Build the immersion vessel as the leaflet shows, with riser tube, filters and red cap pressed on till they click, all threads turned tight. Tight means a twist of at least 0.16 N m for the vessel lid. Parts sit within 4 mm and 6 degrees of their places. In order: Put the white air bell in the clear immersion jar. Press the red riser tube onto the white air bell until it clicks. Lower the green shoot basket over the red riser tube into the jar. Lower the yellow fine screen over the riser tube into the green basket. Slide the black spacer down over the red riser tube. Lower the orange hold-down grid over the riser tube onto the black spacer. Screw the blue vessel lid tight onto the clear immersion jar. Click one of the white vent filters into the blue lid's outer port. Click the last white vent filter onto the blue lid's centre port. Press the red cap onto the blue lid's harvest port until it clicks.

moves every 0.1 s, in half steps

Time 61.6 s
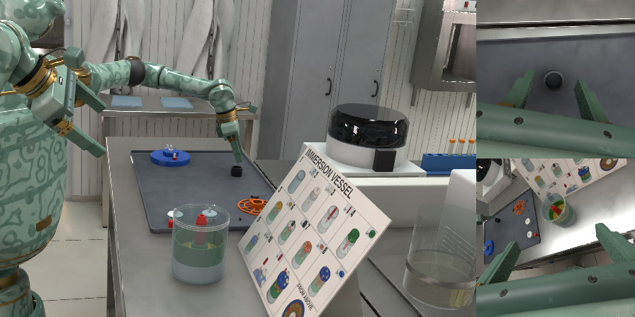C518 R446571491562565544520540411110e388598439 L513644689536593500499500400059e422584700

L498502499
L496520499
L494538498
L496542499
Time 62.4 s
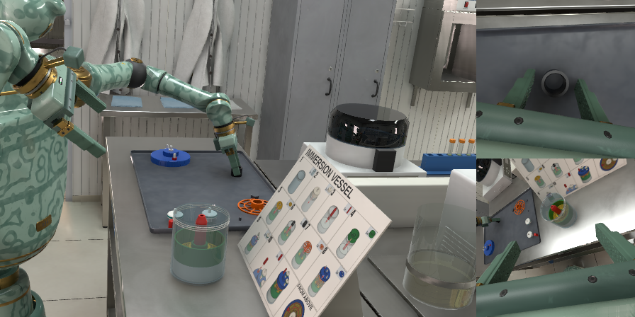C518 R446571491562565544520540411110e388598439 L512655688536593500500500400059e423585699

hold
hold
hold
L500500500500500500460
L500500500500500500460
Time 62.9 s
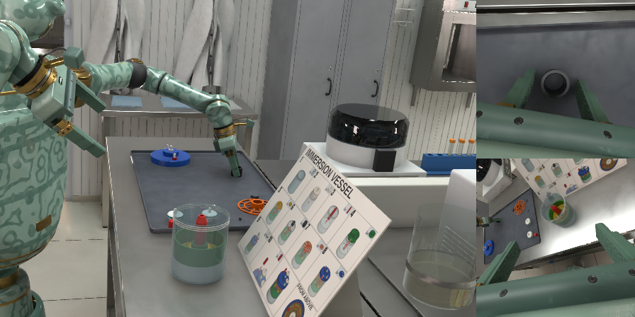C518 R446571491562565544520540411110e388598439 L512656688536593500500500400057e423585699

L500500500500500500460
L499498502500500500490
L500488500500500500490
L500468500500500500490
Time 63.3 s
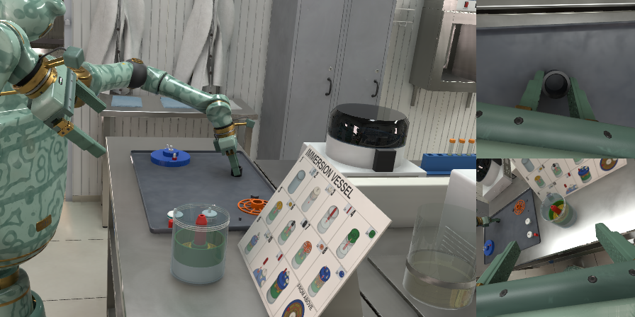C518 R446571491562565544520540411110e388598439 L512655688536593500500500400034e423585699

L499442498500506500500
L498422491500514500500
L498410479500524500500
L496408463500528500500
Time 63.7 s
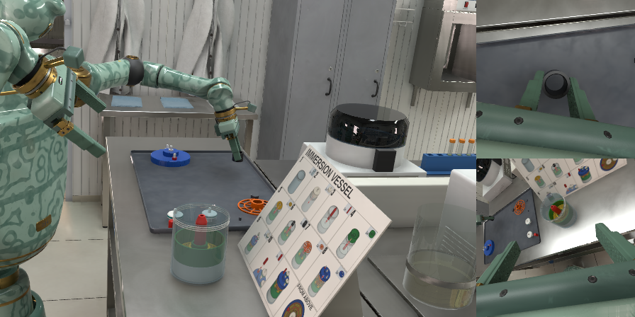C518 R446571491562565543520540411110e388598439 L512640686536593497490500401034e421583700

L495414445500530500500
L493428423499532502500
L491450406499532502500
L491468398500530500500
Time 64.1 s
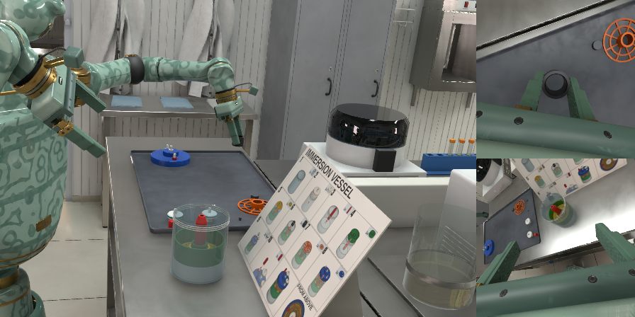C518 R446571491562565543520540411110e388598439 L510625671534593489467501405034e423582699

L491482393498526499500
L489490393498526499500e535496485
L489492393500524500500e540492482
L489492393500524500500
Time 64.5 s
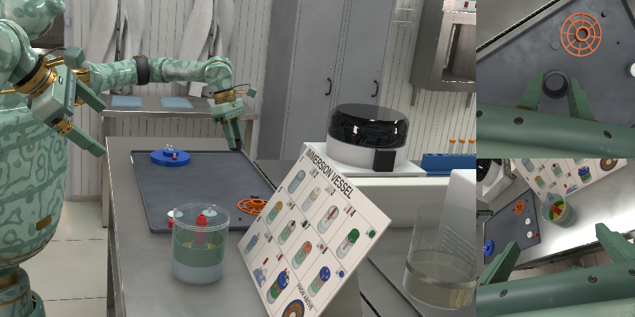C518 R446571491562565543520540411110e388597439 L508622648532593482450501413034e430582696

L487494392498524501500
L487494392498524501500
L488494395500524500500
L488494395500526500500
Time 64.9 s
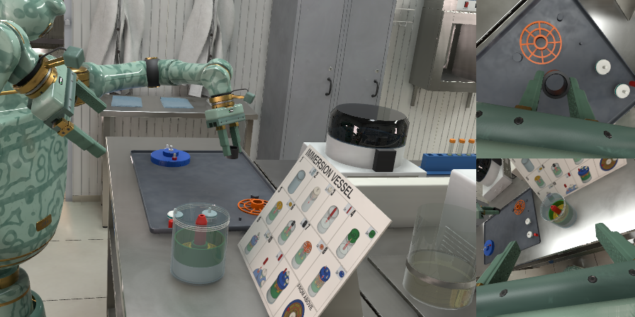C518 R446571491562565543520540411110e388598439 L506621625528593477435500424034e441581689

L489494393498524499500
L489492393498524499500e554490449
L488492395500524500500
L486492394500524500500
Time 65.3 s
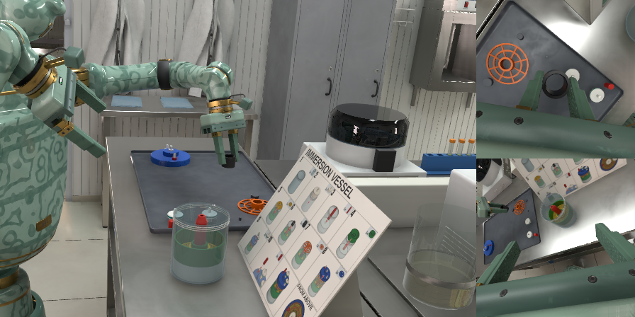C518 R446571491562565543520540411110e388598439 L503620603523593472423500437034e453580678

L487494392498524499500
L488494395498524499500
L486494394500526500500
L486492394500524500500
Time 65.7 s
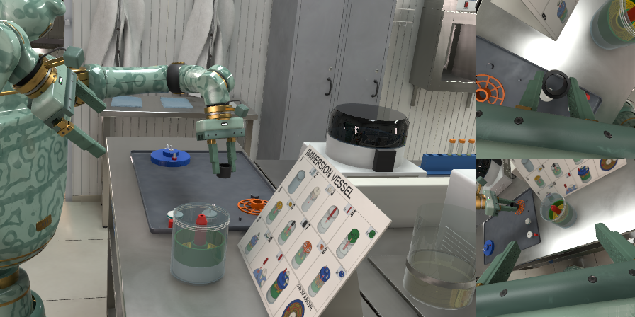C518 R446571491562565543520540411110e388598439 L501619580517593469412500452034e463579662

L488492395498524499500
L488492395498524499500
L488492403498522499500
L489494420500518500500
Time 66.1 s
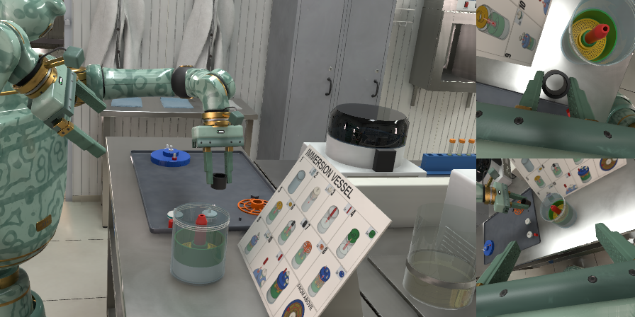C518 R446571491562565543520540411110e388598439 L498617557511593466405500468034e470578644

L494496448501512498500
L498496479499506498500
hold
hold
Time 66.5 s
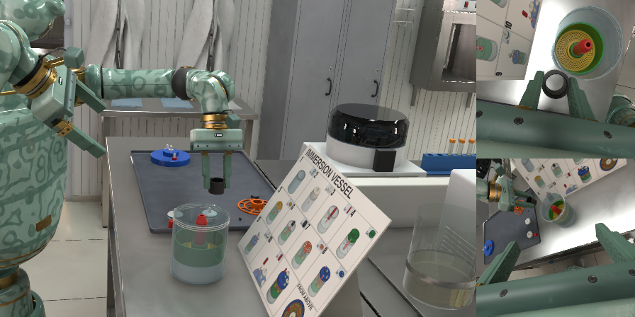C518 R446571491562565543520540411110e388598439 L498617550510593465404500473034e471577638

hold
hold
L492500477
L483500450
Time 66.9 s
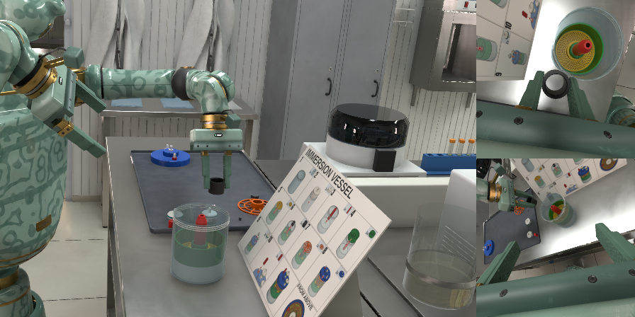C518 R446571491562565543520540411110e388598439 L497617549510593465404500473034e471577636

L475498426
L471498417
L476504431
L484512452
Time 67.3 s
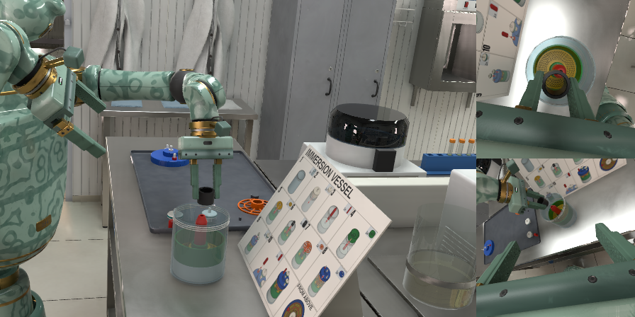C518 R446571491562565543520540411110e388598439 L492617533510593466404500473034e471576622

L494520477
L496526493
L498528501
L499530502
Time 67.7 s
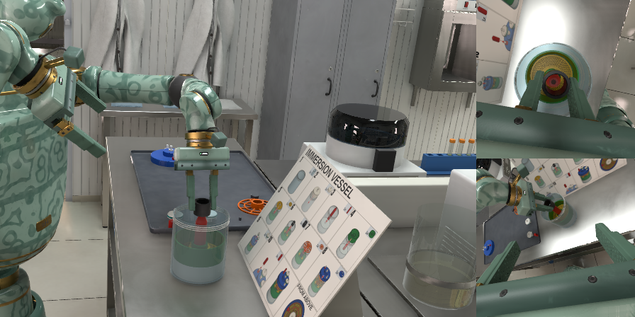C518 R446571491562565544520540411110e388598439 L491622530510593465404500473034e471579620

L499540502
L498550501
L498554501
L498552499
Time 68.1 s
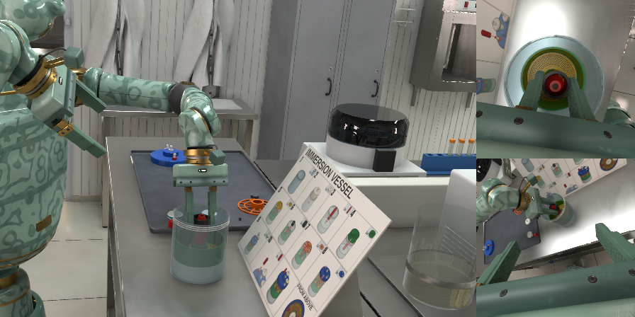C518 R446571491562565544520540411110e388598439 L491633530510593465404500473034e471585620

L500542500
L498530499
L498516501
hold
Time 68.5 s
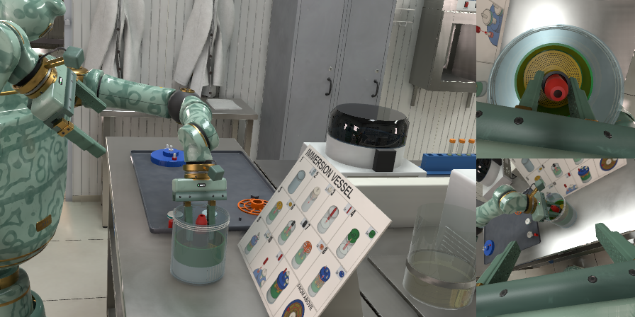C518 R446571491562565544520540411110e388598439 L491639530510593465404500473034e471589620

hold
hold
L500502500500500500518
L500500500
hold
